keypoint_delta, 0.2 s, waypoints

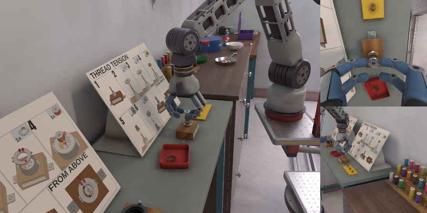R 57 410 807, 1 100 0, 92 -1 -40, 24, tips 18 -20 130, 18 20 130, -18 19 130, -18 -19 130. Base. Camera 484, -3 41 91, 100 7 0

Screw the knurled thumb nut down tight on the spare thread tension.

R509499498500500480498500520t500500500i500500500m500500500r500500500 B500500500
